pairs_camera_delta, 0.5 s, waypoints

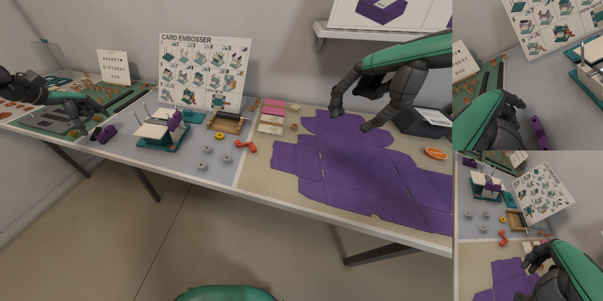R 227 -60 272, 0 69 72, -49 -63 60, 36, tips 15 21 124, 24 72 125, 6 72 125, -10 41 66, -21 39 60. L -456 -100 530, 21 70 68, -16 71 -68, 64, tips 15 7 124, 15 -100 125, 6 -43 74, -10 -40 66, -21 -39 60. Base. Head 0 32. Camera 388, 0 -69 -72

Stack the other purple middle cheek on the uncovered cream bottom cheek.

R: position x=+0 y=+0 z=+0 thumb thumb_x=+0 thumb_y=+0 thumb_z=+0 index index_x=+0 index_y=+0 index_z=+0 middle middle_x=+0 middle_y=+0 middle_z=+0 ring ring_x=+0 ring_y=+0 ring_z=-1 little little_x=+0 little_y=+0 little_z=+0 | L: position x=+5 y=+25 z=+25 rotation rx=-0.5 ry=+0.0 rz=+0.0 grip=+1 thumb thumb_x=+0 thumb_y=+0 thumb_z=+0 middle middle_x=+0 middle_y=+0 middle_z=-1 ring ring_x=+0 ring_y=+0 ring_z=+0 little little_x=+0 little_y=+0 little_z=+0 | base forward=+0 left=+0 turn_left=+0.0 | head pan=+0.1 tilt=+0.0
